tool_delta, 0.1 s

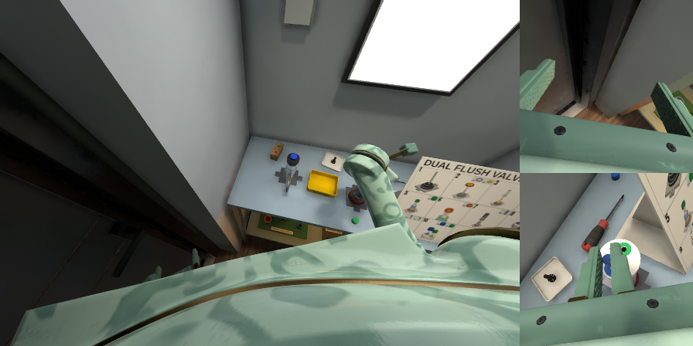R 387 461 307, 69 64 34, 44 1 -90, 11. L -275 647 62, -36 61 70, 89 0 45, 110. Base. Camera 671, 0 84 54, 100 0 0

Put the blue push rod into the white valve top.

R483500514500500500498 L500500500 B500500500
